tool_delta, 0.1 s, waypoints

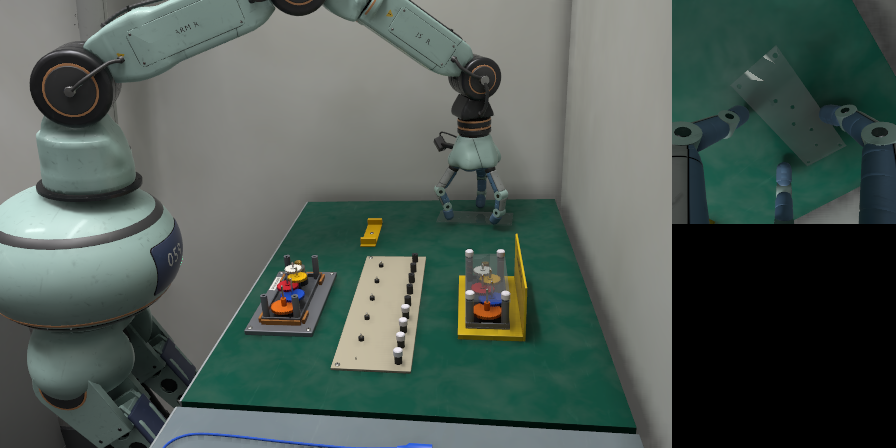R 226 450 1107, 0 100 0, 100 0 9, 80, tips 0 -48 146, 42 24 147, -42 24 146. Base. Camera 475, -3 38 92, 100 8 0

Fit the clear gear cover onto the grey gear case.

R500500499501500498498t500502500i498499499m502499500 B500500500
